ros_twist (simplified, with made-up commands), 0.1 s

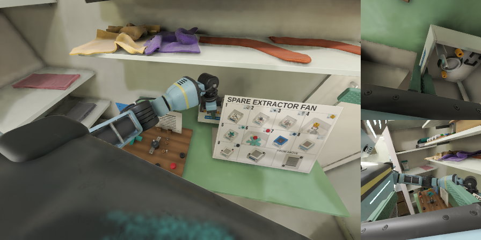R 295 -142 1306, 3 100 -7, 100 -2 5, 110. L 609 54 943, 8 -30 -95, 96 26 0, 4. Base. Camera 115 32 1418, 61 27 -74, 41 -91 0

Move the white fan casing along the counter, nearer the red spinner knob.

right_twist: {linear: {x: 0.000, y: 0.000, z: 0.000}, angular: {x: 0.00, y: 0.00, z: 0.00}}
right_gripper: {position: 0.110}
left_twist: {linear: {x: -0.060, y: 0.094, z: 0.018}, angular: {x: 0.00, y: 0.00, z: 0.00}}
left_gripper: {position: 0.000}
cmd_vel: {linear: {x: 0.000, y: 0.000}, angular: {z: 0.00}}
